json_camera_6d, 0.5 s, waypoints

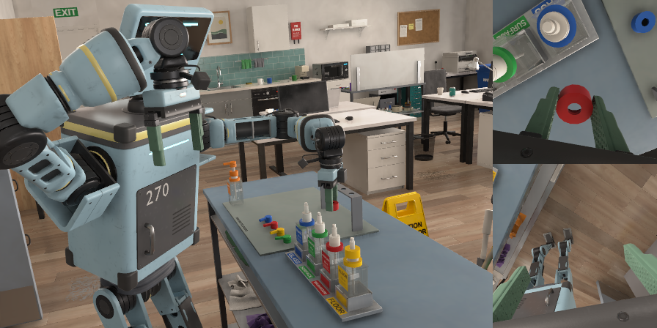R -127 -24 847, 9 96 25, -48 26 -83, 110. L 261 124 1359, 8 96 26, 45 -27 85, 37. Base. Camera 1515, -9 -96 -25
{"right": {"position": [-0.127, -0.024, 0.847], "rotation": [0.870, 0.049, -0.490, -0.485, 0.262, -0.834], "gripper": 0.110}, "left": {"position": [0.261, 0.124, 1.359], "rotation": [-0.890, -0.052, 0.452, 0.449, -0.265, 0.853], "gripper": 0.037}, "base": [0.000, 0.000, 0.000]}

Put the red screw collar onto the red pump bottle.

{"right": {"position": [-0.127, -0.024, 0.847], "rotation": [0.870, 0.049, -0.490, -0.485, 0.262, -0.834], "gripper": 0.110}, "left": {"position": [0.240, 0.120, 1.236], "rotation": [-0.910, 0.176, -0.376, -0.407, -0.202, 0.891], "gripper": 0.027}, "base": [0.000, 0.000, 0.000]}
